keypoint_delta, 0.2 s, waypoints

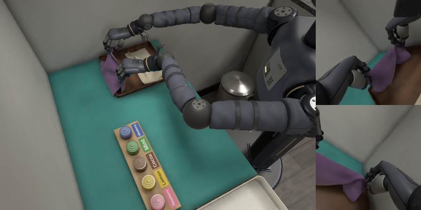R -230 743 847, -48 87 -13, -84 -50 -23, 0, tips 16 41 123, 22 55 126, 4 56 125, -13 51 122, -28 53 109. L -151 743 684, -49 87 3, 87 49 -5, 0, tips 15 -41 123, 20 -56 124, 4 -56 124, -12 -52 122, -28 -54 110. Base. Camera 837, 0 82 57, 100 0 0

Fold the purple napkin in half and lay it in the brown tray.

R516520509514507504513509503t500510497i499492497m500497499r500500500l500500500 L516521512518507498509505499t501491497i500505498m500502499r500499500l500500500
